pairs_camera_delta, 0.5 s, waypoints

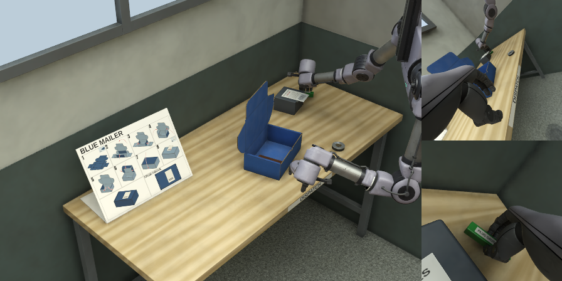R 460 -245 2808, 2 81 59, 18 -58 79, 18, tips 15 29 124, 22 62 125, 5 63 125, -12 62 122, -30 58 110. L 341 156 2058, -2 64 76, -12 76 -64, 44, tips 15 -17 124, 23 -76 126, 5 -76 125, -13 -77 121, -34 -77 110. Base. Camera 1451, -1 -82 -58

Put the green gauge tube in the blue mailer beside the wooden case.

R: position x=+0 y=-26 z=-17 rotation rx=+0.4 ry=-0.3 rz=-0.3 grip=-14 thumb thumb_x=+1 thumb_y=+14 thumb_z=-4 index index_x=-1 index_y=-8 index_z=-2 middle middle_x=+0 middle_y=-4 middle_z=-1 ring ring_x=+0 ring_y=-2 ring_z=+0 little little_x=+0 little_y=+0 little_z=+0 | L: position x=-1 y=-1 z=+0 rotation rx=+0.1 ry=+0.0 rz=+0.0 grip=+1 thumb thumb_x=+0 thumb_y=+0 thumb_z=+0 index index_x=+0 index_y=+0 index_z=+0 middle middle_x=+0 middle_y=+0 middle_z=+0 ring ring_x=+0 ring_y=+0 ring_z=+0 little little_x=+0 little_y=+0 little_z=+0 | base forward=+0 left=+0 turn_left=+0.0
